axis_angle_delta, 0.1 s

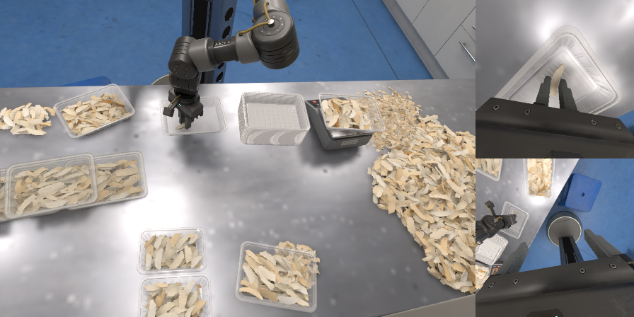R 412 52 418, 0 0 -100, 0 -100 0, 110. L 438 326 16, 0 0 -100, -17 -99 0, 17. Camera 978 745 892, -51 -20 -84, -56 81 16

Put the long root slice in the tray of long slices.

right position: 0.0 0.0 0.0
left position: 0.0 0.0 0.5; gripper: 1.6
